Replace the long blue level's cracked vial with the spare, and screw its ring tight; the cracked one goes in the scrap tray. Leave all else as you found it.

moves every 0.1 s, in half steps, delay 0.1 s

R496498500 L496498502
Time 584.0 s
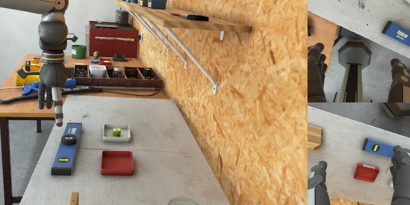C518 R429587485499600499455500590126t500425645i523574647m500574647r477574647e369502449 L396583616500600499545500411126t500576645i523426647m500426647r477426647e351486669

hold
R496498502500502500500
R495500503500504500500
R493502504502506499500
R492504506503508501500
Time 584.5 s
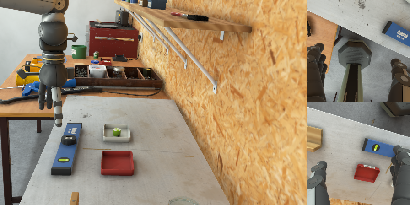C518 R429588485499600499457500590126t500425645i523574647m500574647r477574647e369501449 L395583616500600499545500411126t500576645i523426647m500426647r477426647e351486669

R491506509503510501500e504500503
R491510509503514501500e501508502
R488512512503516501500e501510502
R487512515504518503500e504504503
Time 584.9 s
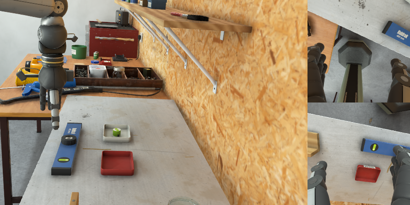C518 R428590487498600502466498594126t500425645i523574647m500574647r477574647e368504449 L395583616500600499545500411126t500576645i523426647m500426647r477426647e351486669

R485516519504518503500e504506503 L497500499
R486518522505520502500e504506503
R486518527506522504500e504512504
R484518530506524504500e508516507 L496498502
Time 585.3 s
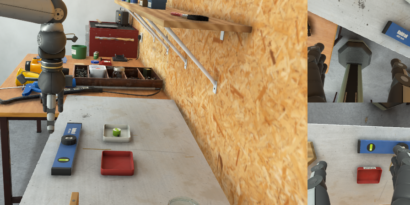C518 R426594492497600505480494598126t500425645i523574647m500574647r477574647e369506449 L396583616500600499545500411126t500576645i523426647m500426647r477426647e351486669

R484520535506526504500e505520506
R483520537507526505500e509522509
R484520544505526506500e510524511
R485520547505526506500e513526513
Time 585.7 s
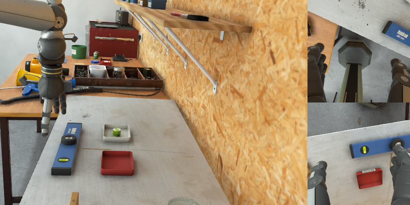C518 R423599499494599510500490599126t500425645i523574647m500574647r477574647e370509451 L395583616500600499545500411126t500576645i523426647m500426647r477426647e351486669

R485518552505526506500e514528515
R485518556505526506500e518526518
R486516558505526506500e518522518
R485514561506526508500e521522521
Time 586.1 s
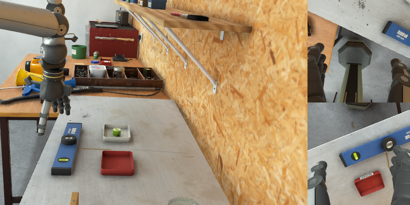C518 R420605512492598516522486597126t500425645i523574647m500574647r477574647e374515454 L395583616500600499545500411126t500576645i523426647m500426647r477426647e351486669

R487512560504526509500e525518523
R487510560502524508500e529514526
R488508562501524506500e529512528
R488506562501524506500e529510528
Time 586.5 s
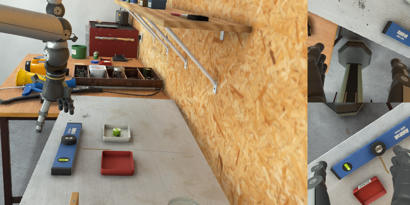C518 R418607524489598519539487591126t500425645i523574647m500574647r477574647e378517458 L395583616500600499545500411126t500576645i523426647m500426647r477426647e351486669

R488502557499524507500e532504529
R488500553497522508500e532498529
R491498549496522506500e533494531
R493496544496522504500e530494530
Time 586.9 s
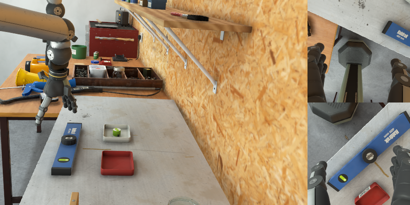C518 R416608536488597520555490583126t500425645i523574647m500574647r477574647e384517464 L395583616500600499545500411126t500576645i523426647m500426647r477426647e351486669

R492496538495522503500e529488528
R494494532493522504500e529484526
R498492528492522502500e529480528
R500492522492520502500e529474528
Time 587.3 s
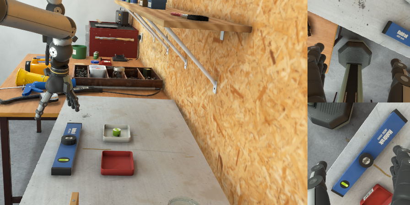C518 R416607544489598517570496572126t500425645i523574647m500574647r477574647e392514471 L395583616500600499545500411126t500576645i523426647m500426647r477426647e351486669

R500492518491520500500e527474527
R504490512490520498500e523474524
R504490507492520497500e520476522
R505490502492520497500e520470522
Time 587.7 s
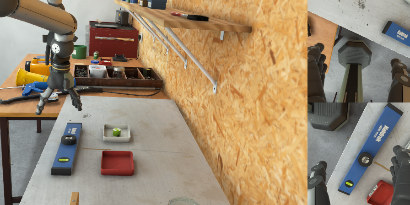C518 R417606547492599512580500560126t500425645i523574647m500574647r477574647e397508476 L395583616500600499545500411126t500576645i523426647m500426647r477426647e351486669

R505490497492518497500e516472519
R509488496492516497500e516470519
R508488494492516497500e512476516
R510488493491516495500e512474516
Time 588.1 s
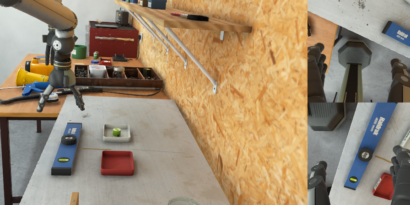C518 R419604546494600507586501550126t500425645i523574647m500574647r477574647e399502478 L395583616500600499545500411126t500576645i523426647m500426647r477426647e351486669

R508490494493514495500e509474513
R506490490494514496500e508480512
R507488492496512496500e507480510
R505494491496510497500e505486506
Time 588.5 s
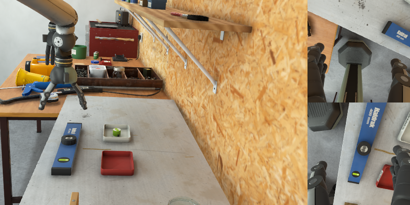C518 R421602544498600502592501540126t500425645i523574647m500574647r477574647e401497480 L395583616500600499545500411126t500576645i523426647m500426647r477426647e351486669

R504492494496508497500e504490507
R504494496e504488509
R501494497497502499500
R499496498
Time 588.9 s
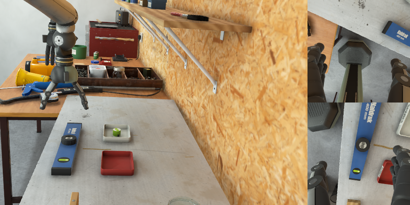C518 R423601542500600501593500536126t500425645i523574647m500574647r477574647e401494481 L395583616500600499545500411126t500576645i523426647m500426647r477426647e351486669

R497498499499502498500
hold
hold
hold
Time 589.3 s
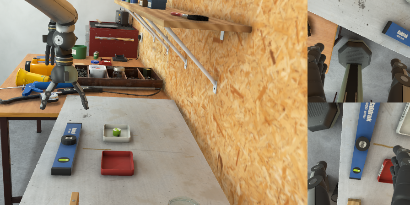C518 R423601542500600500594500535126t500425645i523574647m500574647r477574647e401494481 L395583616500600499545500411126t500576645i523426647m500426647r477426647e351486669

hold
R496496502
R495496503
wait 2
R489506505t500501500i500499500m500499500r500499500 L505516487495476498500t500499500i500501500m500501500r500501500e505502491
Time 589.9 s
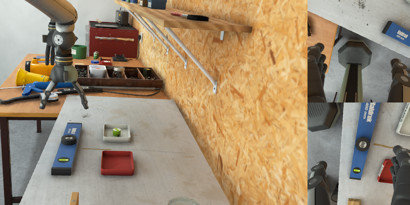C518 R423601542500600500594500535126t500425645i523574647m500574647r477574647e402494481 L395583616500600499545500411126t500576645i523426647m500426647r477426647e351486669

R479518512500498500500t500504500i500496500m500496500r500496500 L514534471488452499500t500495500i500505500m500505500r500505500e509522487
R475532517t500507500i500492500m500492500r500492500 L521558461485438501500t500492500i500508500m500508500r500508500e512554488
R474542520500498500500t500510500i500491500m500491500r500491500 L523578460484434504500t500490500i500510500m500510500r500510500
R473548522t500510500i500490500m500490500r500490500 L523590460483430506500t500490500i500510500m500510500r500510500
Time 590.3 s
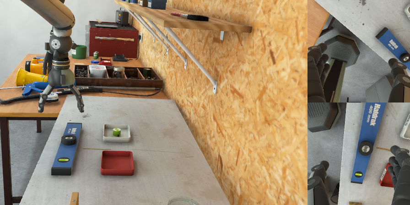C518 R419606545500600500593500536119t500430645i523567647m500567647r477567647e403496483 L399592609501600491573494432119t500569645i523433647m500433647r477433647e352491667

R472552520500498500500t500509500i500490500m500490500r500490500 L521592461483428506500t500491500i500510500m500510500r500510500
R473550518t500507499i500489499m500489499r500489499 L519590462481430507500t500493500i500510500m500510500r500510500
R477544516502498499500t500506499i500489499m500489499r500489499e510522529 L516582465482434509500t500494500i500511500m500511500r500511500
R481534512t500506500i500489500m500489500r500489500 L514564473485440510500t500494500i500504500m500504500r500504500
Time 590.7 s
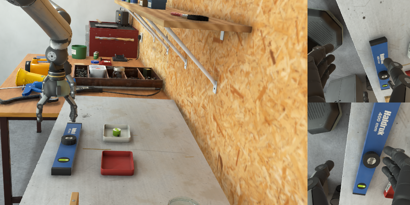C518 R414617549500600500593500537096t500440645i523554647m500554647r477554647e405502489 L404612600502598479598494479096t500560646i523445647m500445647r477445647e353511663

R485526510500498500500t500507499i500494500m500494500r500494500 L509548478485446510500t500493500i500504500m500504500r500504500
R491514504t500508499i500494500m500494500r500494500 L504524489490468507500t500492499i500504500m500504500r500504500
Rt500509500i500495500m500495500r500495500 Lt500500499i500502500m500502500r500502500
Rt500509500 Lt500491500i500508500m500508500r500508500
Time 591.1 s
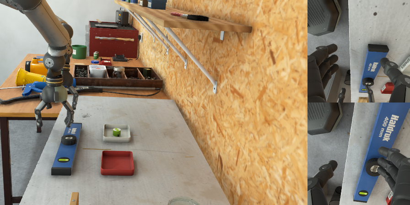C518 R412623550500600500592500538080t500448645i523545646m500545646r477545646e406505492 L407621596503596471599501511083t500552645i523451647m500451647r477451647e351522660

Rt500505500i500496500m500496500r500496500 Lt500501500i500502500m500502500r500502500
Rt500499500i500499500m500499500r500499500 Lt500497500
Rt500501500 L498498501t500493500i500502500m500502500r500502500
Rt500499500i500499500m500499500r500499500 Lt500498500i500499500m500499500r500499500 B503497500
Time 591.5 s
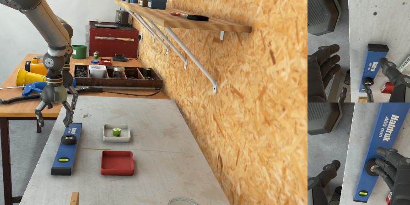C518 R412622550500600500592500538072t500453645i523542646m500542646r477542646e406505492 L406621596503596471599500511078t500550645i523454647m500454647r477454647e351522660

Rt500510500i500495500m500495500r500495500 B510487500
Rt500501500i500501500m500501500r500501500 Li500498500m500498500r500498500 B519476500
Rt500502500i500501500m500501500r500501500 B524470500
B521473499
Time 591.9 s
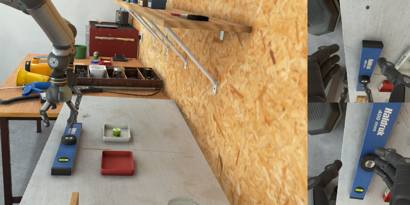C518 R421622546500600500592500538067t500456645i523541646m500541646r477541646e416505488 L416621592503596471599500511077t500548645i523454647m500454647r477454647e361522655

Ri500501500m500501500r500501500 B513483499
hold
hold
hold
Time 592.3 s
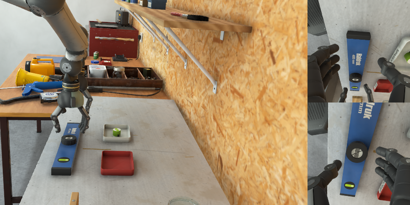C518 R427623542499600500593501538068t500456645i523541646m500541646r477541646e421504485 L422621588502596471599501511077t500548645i523453647m500453647r477453647e366522653

hold
hold
hold
hold
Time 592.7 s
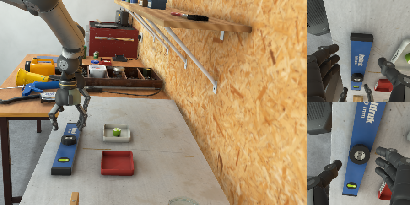C518 R426623543500600500593500538068t500456645i523541646m500541646r477541646e420505485 L421621589503596471599500511077t500548645i523453647m500453647r477453647e365522653

hold
hold
R496500502 L496502502
R497520499 L502528495
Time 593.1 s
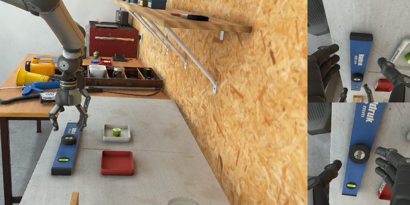C518 R426622543500600500593500538068t500456645i523541646m500541646r477541646e421505485 L421621590503596471599500511077t500548645i523453647m500453647r477453647e365522653

R496538500 L503556487499500498500
R496540500 L500562487
R496534502 L498552487
R496522502 L497536490
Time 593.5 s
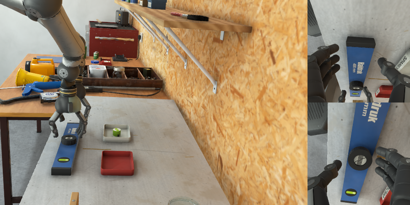C518 R426631543500600500593500538068t500456645i523541646m500541646r477541646e421509488 L422633587503596471599500511077t500548645i523453647m500453647r477453647e365529646

R496514502 L496524493
R498506501 L498510496
hold
hold
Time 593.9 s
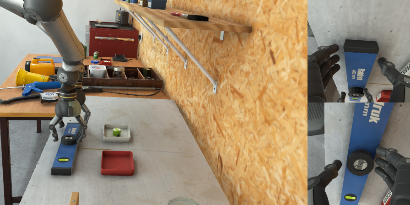C518 R426633543500600500593500538068t500456645i523541646m500541646r477541646e421511488 L422637585503596471599500511077t500548645i523453647m500453647r477453647e365531643

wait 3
R499498498
L496496502
hold
L496498502
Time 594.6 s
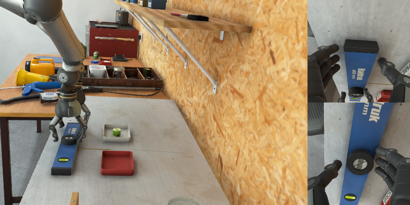C518 R426633543500600500593500538068t500456645i523541646m500541646r477541646e421511488 L422636586503596471599500511077t500548645i523453647m500453647r477453647e365531643

hold
Rt500502500i500498500m500498500r500498500 Lt500498500i500501500m500501500r500501500
Rt500505500i500495500m500495500r500495500 Lt500495500i500505500m500505500r500505500
Rt500508500i500491500m500491500r500491500 Lt500491500i500508500m500508500r500508500
Rt500511500i500489500m500489500r500489500 Lt500490500i500511500m500511500r500511500
Rt500512500i500489500m500489500r500489500 Lt500491500i500511500m500511500r500511500
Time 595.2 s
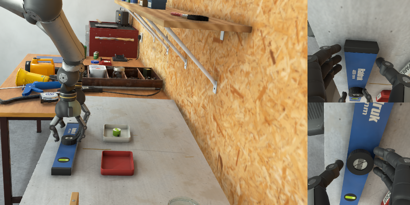C518 R426633543500600500593500538055t500463645i523534647m500535647r477534647e421511488 L422637586503596471599500511063t500541645i523461647m500461647r477461647e365531643

Rt500502500i500501500m500499500r500501500 Lt500490500i500510500m500510500r500510500
Rt500508498i500499499m500496499r500499499 Lt500501500i500500499m500500499r500505500
Rt500518494i500494498m500490497r500494498 Lt500495498i500503499m500502499r500502499
Rt500524492i500489498m500485497r500489498 Lt500483496i500508498m500508498r500506498
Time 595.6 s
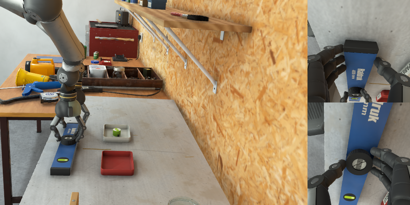C518 R426633543500600500593500538050t500467645i523531646m500534647r477531646e421511488 L422637586503596471599500511058t500540646i523464647m500465647r477467647e365531643

Ri500491498m500484497r500491498 Lt500472493i500514498m500514498r500511498
R498496501499492498500t500525492i500489498m500477495r500485497 Lt500470491i500516497m500516497r500513497
R498496501499454498500i500491498 L496498500i500518497m500517497r500512498
R498496501500412500500r500486497 Lm500518496
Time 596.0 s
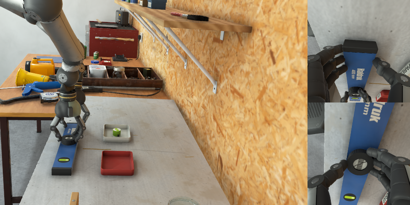C518 R426633543501600500590500544047t500470644i523523645m500535646r477528646e421511488 L422636586503595471599500511054t500537645i523464647m500465646r477470646e365531643

R500496500500392500500t500524493i500494499r500488498 Li500519496
R500496500500390500500t500523493i500495499m500479496r500488497e499502498
R500496500499388498500t500523493i500496499m500480496r500489497
R499498503499388498500t500522493i500497499m500481496e499504498
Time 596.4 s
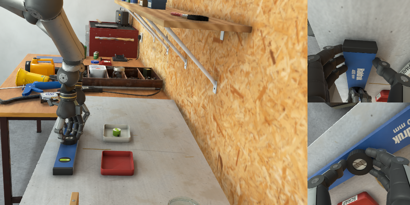C518 R426633543500600500533500595047t500469644i523522645m500534647r477527646e421510489 L422636586503595470599500511054t500537644i523464647m500465646r477470646e365531644

R500496504499388498500
R500496504500390500500t500521494r500490498e502500504
R500496504500388500500i500498499m500482496
R498496505499386498500r500491498e500506504
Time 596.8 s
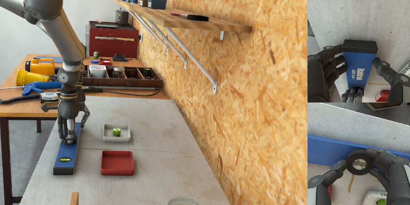C518 R427633542500600500443500582047t500469644i523522645m500534647r477527646e421509489 L422636586503596471599500512054t500537644i523464647m500465646r477470646e365531644

R496498506499388498500
R496498506500388500500
R497496508502388499500e501500502
R495496509502388499500
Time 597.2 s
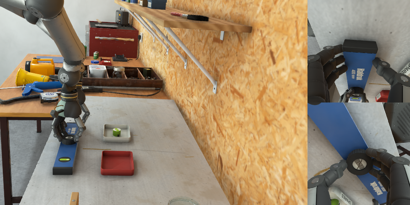C518 R427633543500600500403500523048t500469644i523522645m500534647r477527646e422509489 L422636586503596471599500511054t500537644i523464647m500465646r477470646e365531644

R495496507500388500500e500508504
R495496507500388500500
R495498507500386500500e502506508
R495496507502388499500e503502510
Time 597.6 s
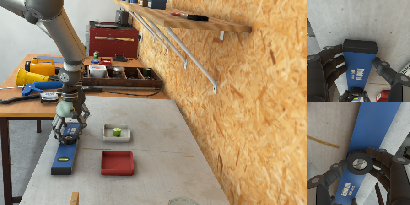C518 R427633543499600500425499434047t500469644i523523645m500534647r477527646e422510489 L422636586503596471599500511054t500537644i523464647m500465646r477470646e365531644

R492496506502390499500e500502500
R492498506501388497500e501504506
R493498504499388498500e502504508
R493498504500388500500e502498504
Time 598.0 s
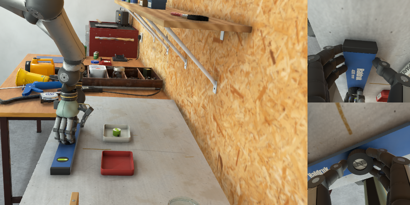C518 R426633543500600499497499400047t500469644i523523645m500534647r477528646e422510490 L422636586503595470599500511054t500537644i523464647m500465646r477470646e365531644

R493498504500388500500e501500502
R494498501500396500500e500502500
R494498501500434500500t500519495i500496500m500481496r500489497
R494498501500474500500
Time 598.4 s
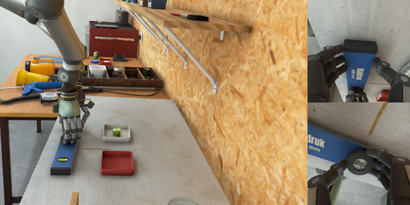C518 R426633543500600499560499420047t500469644i523523645m500534647r477528646e422510490 L422636586503595470599500511054t500537644i523464647m500465646r477470646e365531644

hold
hold
R496498502501504502500t500515496i500498499m500486497r500492498
R498498501501506502500t500505499i500499500m500495500r500497500
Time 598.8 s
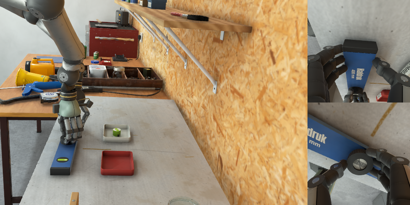C518 R426633543500600499563499422048t500469645i523523645m500534647r477528646e422509490 L422636586503595470599500511054t500537644i523464647m500465646r477470646e365531644

R498498501500508500500t500499500i500501500m500501500r500501500
R496498502500508500500
R496498500500508500500t500499500i500501500
R496498500500508500500i500501500m500500499r500500499
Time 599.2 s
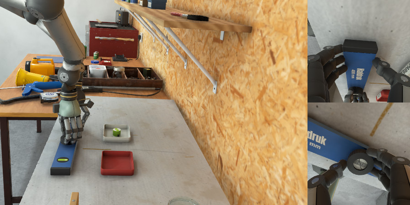C518 R426633543500600499559499419052t500468645i523524646m500537647r477530647e422510490 L422636586503595470599500511054t500537644i523464647m500465646r477470646e365531644

R496498502500512500500t500497500i500504500m500502500r500502500
R498498501500522500500t500493500i500511500m500506500r500508500
R498498501500554500500t500490500i500519500m500510500r500512500
R500498500500588500500t500491500i500516501r500511500
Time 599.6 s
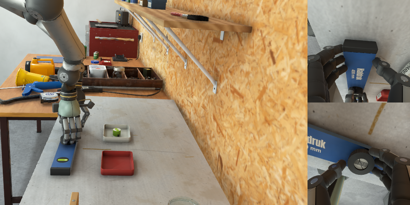C518 R426633544500600499540499408062t500462645i523534646m500542647r477537646e421511489 L422636585503595470599500511054t500537644i523464647m500465646r477470646e365531644

R500498500502606499500i500508501m500504500r500506500
R500498500502610499500m500499500r500501500
R499498503501610502500m500497500
R500498500501610502500m500497500e494516496
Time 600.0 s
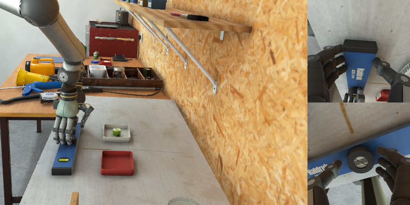C518 R426633544500600500472500404071t500457645i523542647m500546647r477542646e419514486 L422636585503595470599500511054t500537644i523464647m500465646r477470646e365531644

R500498500500608500500m500497500
R500498500500608500500
R499498498500610500500
R499498498500608500500e495510494
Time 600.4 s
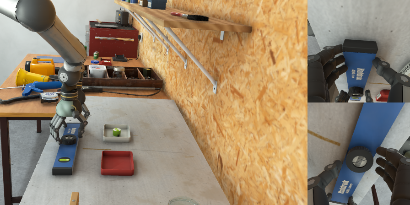C518 R427633543500600500407500464068t500457645i523542647m500543647r477542646e417518483 L422636586503595470599500511054t500537644i523464647m500465646r477470646e365531644

R497498499501608502500
R498498501501610502500
R497498499500608500500
R497498499500608500500
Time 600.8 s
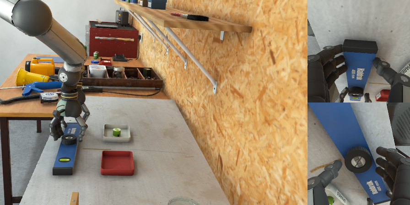C518 R427633543500600501406500533068t500457645i523542647m500542647r477542646e416520482 L422636586503595470599500512054t500537644i523464647m500465646r477470646e365531644

R495498498501610502500e495512498 Lt500472492r500510499
R497498499501608502500
R497498499500608500500
R496498500500608500500
